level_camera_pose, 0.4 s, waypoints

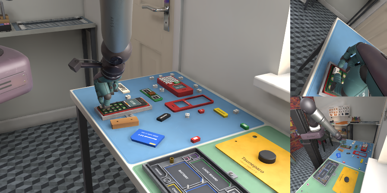R -127 432 880, 0 100 0, -37 0 93, 7, tips 18 31 106, 18 61 108, 7 44 66, -10 41 59, -22 40 53. Base. Camera 450, 0 41 91, 100 0 0
R468608470500600500463500593007t500500500i500500500m500500500r500500500l500500500 B500500500

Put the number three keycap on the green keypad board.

R469603470t500501500i500501500m499500508r500499506l500500505
